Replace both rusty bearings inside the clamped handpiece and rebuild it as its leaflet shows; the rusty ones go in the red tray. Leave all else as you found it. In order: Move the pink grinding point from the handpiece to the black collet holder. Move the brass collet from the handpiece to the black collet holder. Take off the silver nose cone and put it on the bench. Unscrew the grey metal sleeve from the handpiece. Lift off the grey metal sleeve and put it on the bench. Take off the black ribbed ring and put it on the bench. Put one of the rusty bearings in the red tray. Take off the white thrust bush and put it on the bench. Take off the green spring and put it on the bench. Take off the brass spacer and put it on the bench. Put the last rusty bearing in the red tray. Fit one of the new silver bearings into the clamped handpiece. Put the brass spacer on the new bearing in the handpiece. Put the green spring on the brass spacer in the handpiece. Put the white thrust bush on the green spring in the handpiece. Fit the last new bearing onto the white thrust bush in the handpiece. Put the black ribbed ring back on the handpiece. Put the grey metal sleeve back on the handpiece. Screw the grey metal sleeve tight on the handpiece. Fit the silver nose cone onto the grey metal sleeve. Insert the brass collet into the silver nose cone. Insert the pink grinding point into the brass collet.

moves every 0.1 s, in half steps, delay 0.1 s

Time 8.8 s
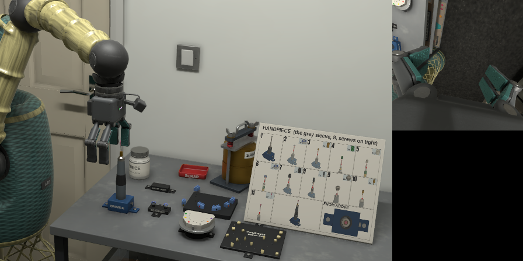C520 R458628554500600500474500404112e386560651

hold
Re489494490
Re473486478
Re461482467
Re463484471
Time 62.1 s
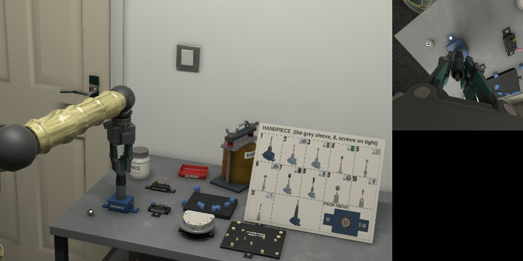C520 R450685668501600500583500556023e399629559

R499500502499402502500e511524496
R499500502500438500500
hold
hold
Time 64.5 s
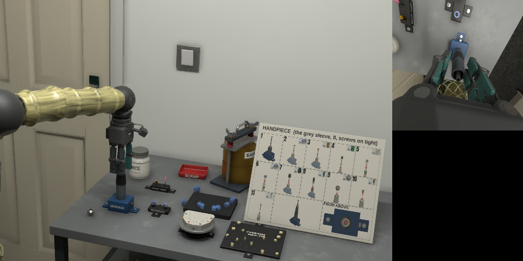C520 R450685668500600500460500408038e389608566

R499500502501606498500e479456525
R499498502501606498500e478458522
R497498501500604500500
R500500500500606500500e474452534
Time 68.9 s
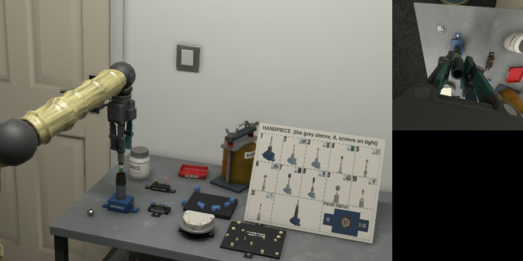C520 R449664668500600500550500587023e398625561

R486466529500516500500
R471492553500518500500e510476529
R460516572500518500500e519478538
R457542577500516500500e524484541
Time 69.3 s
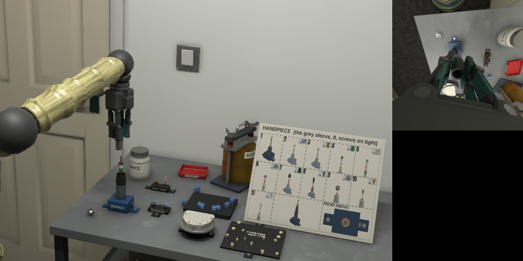C520 R446657674500600500560500580023e398619565

R461564570500516500500e524492537
R467584557500516500500e525504530
R474594547502516501500e528512525
R480602535502518501500e527518518
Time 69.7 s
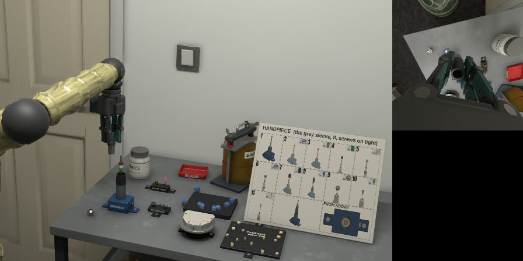C520 R438670688500600499570501572023e404616574

R485602526502518501500e526522515
R489602517502518501500e525528512
R495596511500516500500e524526510
R497584505500516500500e521524508
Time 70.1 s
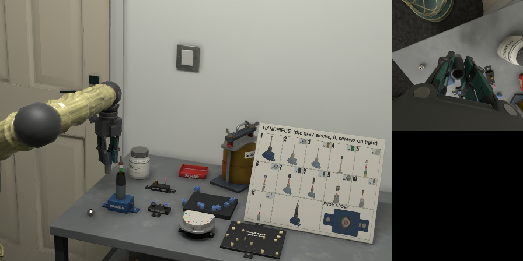C520 R434692695499600500579501562023e409621578

R496568504501514498500e515520505
R497550501501510498500
R500534500
R500522500
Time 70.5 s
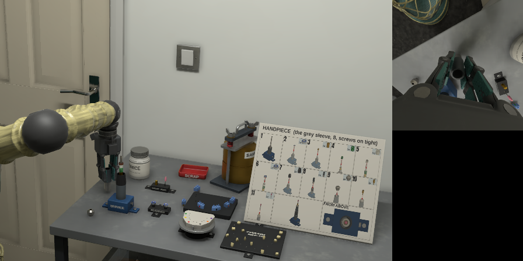C520 R434707695500600500584500554023e413625580

R499514502
hold
hold
hold
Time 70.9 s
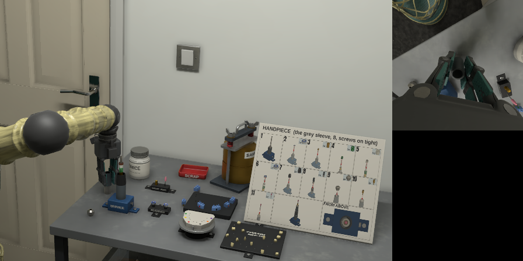C520 R434710695500600500585500553023e414626580

R500504500
R500502500500500500515
R500500500
hold
hold
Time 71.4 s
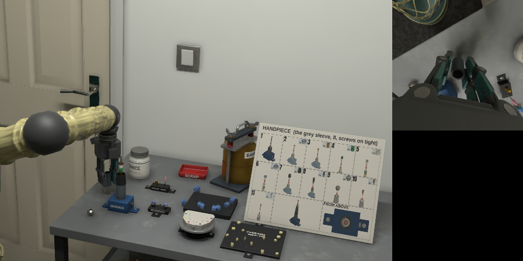C520 R434710695500600500585500553039e414626580

R499496502
R499484502
R500470500
R500454500e490490493
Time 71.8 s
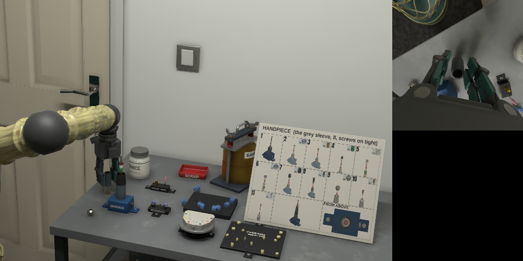C520 R434709695500600500585500553039e413625580

R500444500
R500436500500512500500
R499426502500524500500
R499414502500532500500e476462499
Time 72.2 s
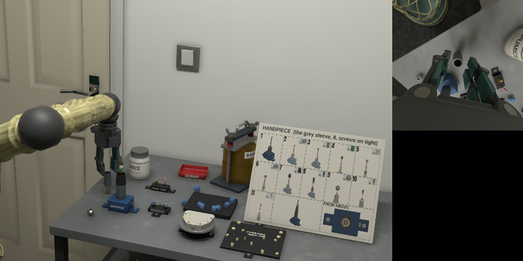C520 R434697695500600500586500551039e410621579

R502406496499534502504e474462498
R507404490499536502500e469460496
R512406481500536500500e464462491
R520418465498536499500e463474479
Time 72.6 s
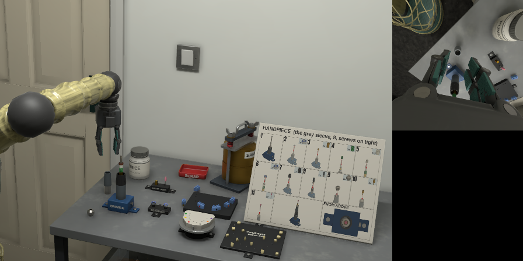C520 R435678694499600500596501528043e404612578

R531434446498536499500e464486469
R539458430500536500500e467500459
R546476420500536500500e470510454
R542492425500536500500e475514461
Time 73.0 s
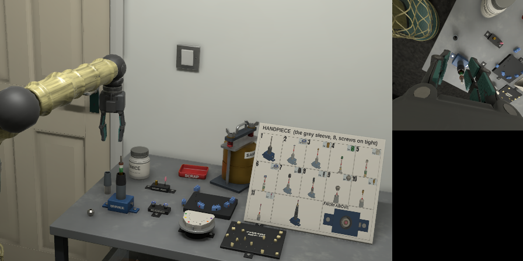C520 R441663683500600501600500501043e396609572

R537504436497536501500e478512467
R527518455498536499500e487512476
R516530472498534499500e494510486
R506530487498524499500
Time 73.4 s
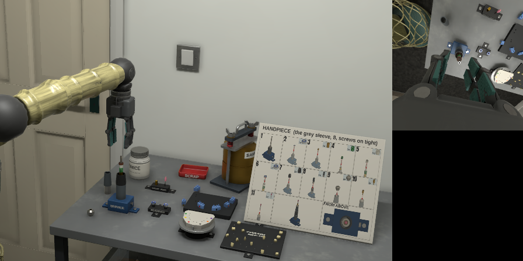C520 R449664670499600501597501474043e392612564

R502522496498514499500
R499510502
R499504502500502500500
hold
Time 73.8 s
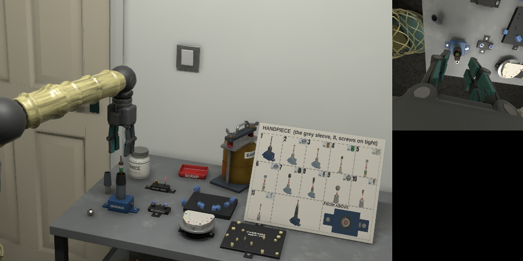C520 R450669668500600500592500462043e391613563

hold
R499512502
R499526502
R497542501
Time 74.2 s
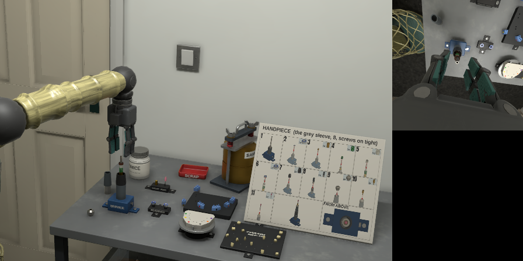C520 R450670668500600500592500462043e391613563

R498552499e510520494
R500556500e513524493
R500556500e512522495
R500550500e509518496
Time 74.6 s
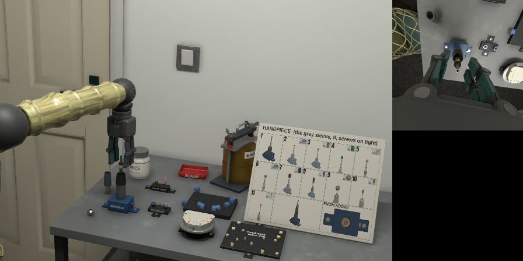C520 R450680668499600500592500462043e393617562

R499544502e509516496
R499532502
R499522502
R497510501
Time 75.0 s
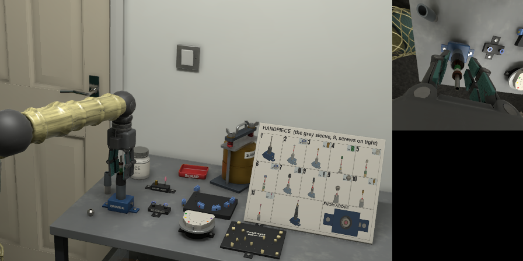C520 R450690668500600500592500462043e395620561

hold
R500500500
R500500500500500500481
hold
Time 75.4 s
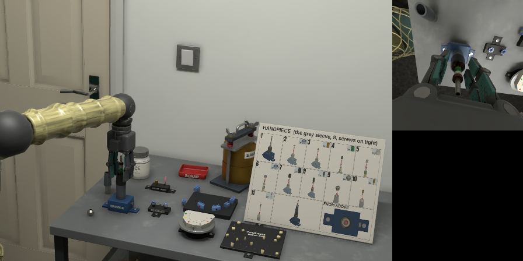C520 R449691668500600500592500462043e396621561

hold
hold
hold
R499500502500500500494
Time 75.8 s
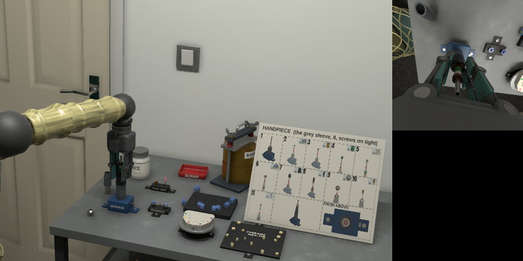C520 R449691668500600500592501462028e396621561

hold
hold
R500482500
R500464500
R499448502
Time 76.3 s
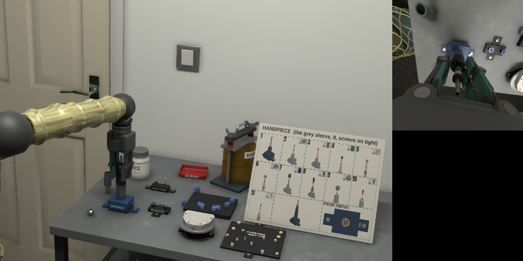C520 R449690668500600500592501462028e395620561

R501438503e491482504
R501434503e491482504
R500434500e490482506
R500436500
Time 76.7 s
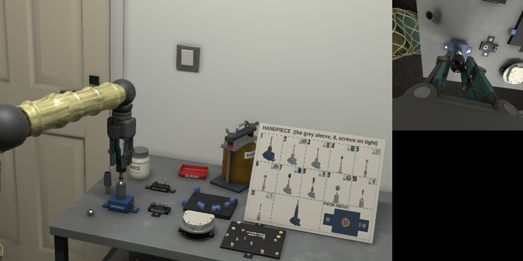C520 R450678668500600500592500462028e393616562

R498436504
R500444509500510500500
R504456520500520500500
R509480545498530499500e516470544
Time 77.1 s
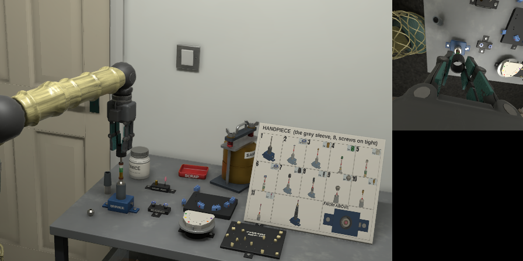C520 R450665668500600501591501459028e390611564

R514506572498534499500e530470562
R516538584500538500500e537474570
R514564579500540500500e538484563
R512582562501540498500e536494554
